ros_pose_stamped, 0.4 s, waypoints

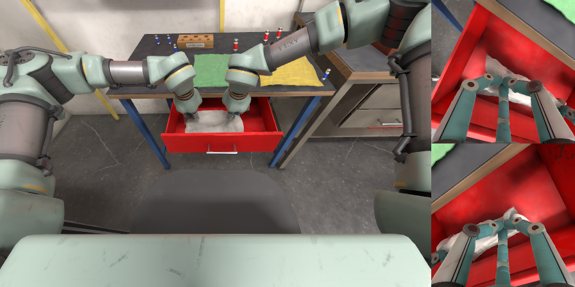R 538 -82 767, 37 -1 -93, -81 -50 -32, 0, tips 0 -8 144, 10 4 143, -5 2 144. L 537 80 767, 36 0 -93, 81 -50 32, 1, tips 0 8 145, 11 -5 145, -5 -2 144. Base. Head 0 55. Camera 98 -16 1189, 57 1 -82, 0 -100 -1
right_pose: {position: {x: 0.5376, y: -0.0824, z: 0.7673}, orientation: {x: -0.851, y: 0.491, z: -0.164, w: 0.091}}
right_gripper: {position: 0.0000}
right_thumb: {thumb_x: 0.0000, thumb_y: -0.0075, thumb_z: 0.1444}
right_index: {index_x: 0.0099, index_y: 0.0039, index_z: 0.1431}
right_middle: {middle_x: -0.0054, middle_y: 0.0022, middle_z: 0.1441}
left_pose: {position: {x: 0.5368, y: 0.0798, z: 0.7674}, orientation: {x: 0.850, y: 0.493, z: 0.159, w: 0.095}}
left_gripper: {position: 0.0010}
left_thumb: {thumb_x: 0.0000, thumb_y: 0.0077, thumb_z: 0.1447}
left_index: {index_x: 0.0110, index_y: -0.0053, index_z: 0.1448}
left_middle: {middle_x: -0.0053, middle_y: -0.0017, middle_z: 0.1436}
base: {forward: 0.0000, left: 0.0000, turn_left: 0.000}
head: {pan: -0.002, tilt: 0.961}

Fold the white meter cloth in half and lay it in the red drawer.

right_pose: {position: {x: 0.5167, y: -0.0819, z: 0.8283}, orientation: {x: -0.861, y: 0.498, z: -0.094, w: 0.052}}
right_thumb: {thumb_x: 0.0000, thumb_y: 0.0034, thumb_z: 0.1382}
right_index: {index_x: -0.0026, index_y: -0.0016, index_z: 0.1365}
right_middle: {middle_x: 0.0093, middle_y: -0.0048, middle_z: 0.1347}
left_pose: {position: {x: 0.5161, y: 0.0797, z: 0.8290}, orientation: {x: 0.860, y: 0.499, z: 0.091, w: 0.054}}
left_gripper: {position: 0.0000}
left_thumb: {thumb_x: 0.0000, thumb_y: -0.0029, thumb_z: 0.1383}
left_index: {index_x: -0.0047, index_y: 0.0029, index_z: 0.1354}
left_middle: {middle_x: 0.0079, middle_y: 0.0049, middle_z: 0.1351}
base: {forward: 0.0002, left: 0.0005, turn_left: 0.000}
